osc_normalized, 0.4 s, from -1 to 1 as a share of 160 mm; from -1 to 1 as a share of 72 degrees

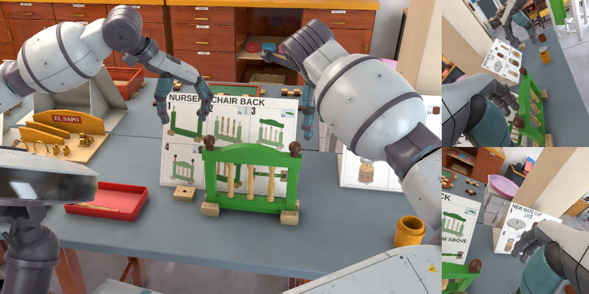R 750 -339 1141, 0 0 -100, 93 -36 0, 70, tips 21 13 154, 34 103 154, 9 103 155. L 703 -11 1140, 0 0 -100, -55 83 0, 70, tips 21 -13 154, 34 -103 155, 9 -103 155. Camera -158 -426 1634, 80 29 -53, 33 -94 -2

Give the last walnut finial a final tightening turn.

[-0.001, -0.001, 0.000, -0.001, -0.003, 0.003, -0.18, 0.000, 0.000, 0.000, 0.000, 0.000, 0.000, 0.000, 0.000, 0.000, -0.003, -0.002, 0.001, 0.001, 0.001, 0.002, -0.18, 0.000, 0.000, 0.000, 0.000, 0.000, 0.000, 0.000, 0.000, 0.000]
